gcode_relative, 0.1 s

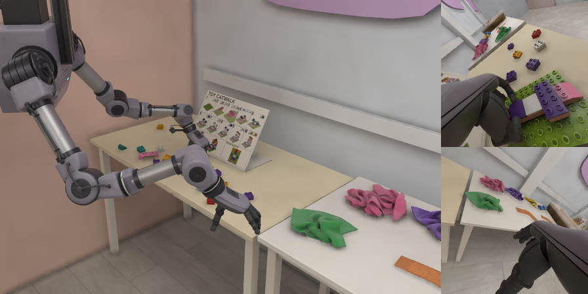R 592 -425 195, 0 0 -100, 100 0 0, 96, tips 15 -12 123, 26 105 124, 5 106 125, -16 106 122, -40 102 103. L 545 394 9, 1 4 -100, -71 71 2, 15, tips 15 -25 109, 23 -65 110, 5 -45 63, -12 -43 56, -28 -40 50. Base. Camera 426 -1459 910, 11 91 -41, 99 -12 1

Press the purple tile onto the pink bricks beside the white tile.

T2 G91 G1 X0.1 Y0.9 Z0.0 A0.0 B0.0 C0.0 S0.0
